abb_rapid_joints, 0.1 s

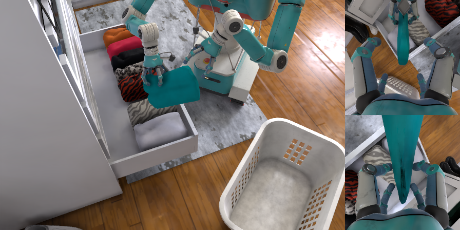R joints 63 33 -27 103 43 -93 85, 599 -138 460, 33 24 -91, 80 -59 14, 56, tips 0 -35 122, 35 0 122, 0 35 122, -35 0 122. L joints 65 16 -22 119 -144 105 -72, 534 26 566, 40 -45 -80, -68 -73 7, 110, tips 0 62 123, 62 0 123, 0 -62 123, -62 0 123. Torso joints 34. Camera 1329 328 1398, -51 -28 -81, -43 90 -4
T_ROB_R: MoveAbsJ [62.6,33.3,-26.8,103.1,42.6,-92.8,84.6], vmax, fine, tool0;
T_ROB_R: g_MoveTo 56.2;
T_ROB_R: Set_thumb [0.0,-34.9,121.7];
T_ROB_R: Set_index [35.0,0.0,122.1];
T_ROB_R: Set_middle [0.0,34.7,121.6];
T_ROB_R: Set_ring [-34.7,0.0,121.9];
T_ROB_L: MoveAbsJ [65.4,16.2,-21.5,118.7,-144.1,105.1,-71.7], vmax, fine, tool0;
T_ROB_L: g_MoveTo 110.3;
T_ROB_L: Set_thumb [0.0,61.8,123.1];
T_ROB_L: Set_index [61.9,0.0,123.0];
T_ROB_L: Set_middle [0.0,-61.9,123.0];
T_ROB_L: Set_ring [-61.9,0.0,123.0];
Set_torso [34.4];

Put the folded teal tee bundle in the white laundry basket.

T_ROB_R: MoveAbsJ [62.5,33.4,-26.6,103.2,42.8,-92.8,84.6], vmax, fine, tool0;
T_ROB_R: g_MoveTo 41.2;
T_ROB_R: Set_thumb [0.0,-14.3,114.4];
T_ROB_R: Set_index [1.0,-1.0,107.1];
T_ROB_R: Set_middle [1.0,1.1,106.6];
T_ROB_R: Set_ring [0.3,-1.0,105.9];
T_ROB_L: MoveAbsJ [66.3,18.7,-26.7,115.3,-144.1,98.8,-69.6], vmax, fine, tool0;
T_ROB_L: g_MoveTo 100.7;
T_ROB_L: Set_thumb [0.0,56.9,123.0];
T_ROB_L: Set_index [56.0,0.0,123.0];
T_ROB_L: Set_middle [0.0,-57.5,123.0];
T_ROB_L: Set_ring [-57.6,0.0,123.0];
